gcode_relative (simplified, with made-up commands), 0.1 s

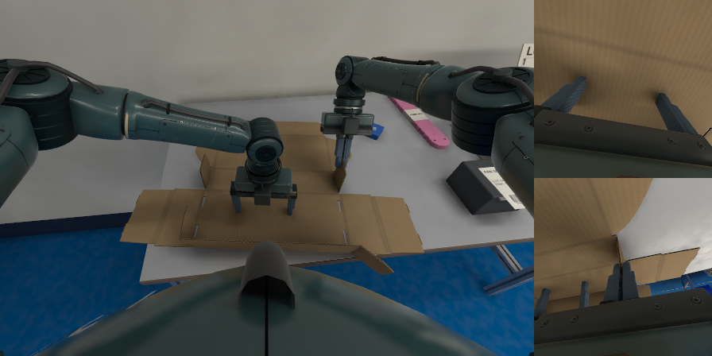R 524 -184 59, -50 3 -87, -4 -100 -1, 2. L 419 7 15, 0 0 -100, -5 -100 0, 110. Base. Head 0 50. Camera 104 0 498, 64 0 -76, 0 -100 0

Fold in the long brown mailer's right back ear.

T1 G91 G1 X-2.3 Y-0.1 Z1.7 A-0.1 B-2.0 C0.0 S0.0
